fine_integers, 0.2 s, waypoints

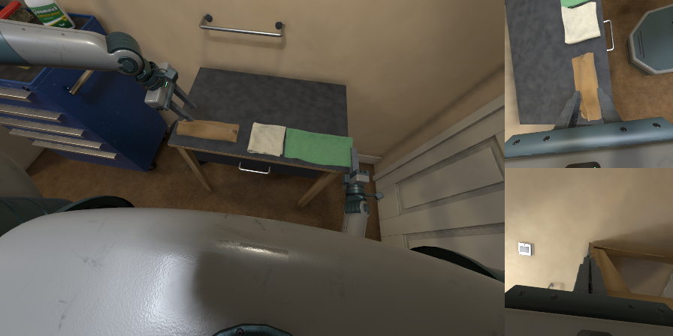R 576 -362 764, 100 -2 0, 0 -1 -100, 3. L 538 303 941, 20 -26 -94, -98 0 -21, 39. Base. Camera 113 11 1471, 41 6 -91, 15 -99 0
57642,-36193,76416,-12071,12175,-12288,294,53759,30277,94063,21348,-21972,5180,3905,0,0,0

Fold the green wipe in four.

57626,-36127,78462,-12710,11818,-12860,0,53752,30279,94068,21345,-21970,5189,3905,-2,0,0
